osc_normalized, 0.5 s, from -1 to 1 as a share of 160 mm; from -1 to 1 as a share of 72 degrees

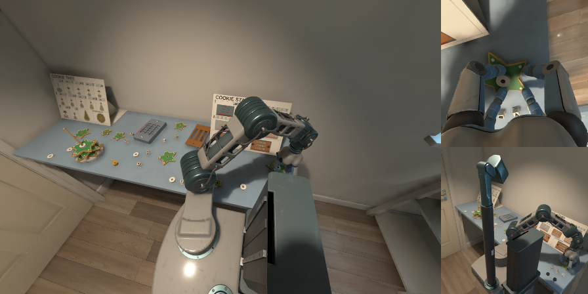R -284 -393 27, 0 0 -100, -49 87 0, 54, tips 0 -37 158, 37 0 157, 0 36 157, -36 0 158. Base. Head -78 50. Camera -44 88 703, 13 -63 -77, -98 -21 0

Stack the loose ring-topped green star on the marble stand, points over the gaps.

[-0.011, 0.003, 0.097, 0.000, 0.000, 0.000, -0.38, 0.000, -0.184, -0.002, 0.182, 0.000, -0.001, 0.000, 0.188, 0.001, -0.181, 0.000, 0.001, 0.000, 0.000, 0.000, 0.000, 0.000]
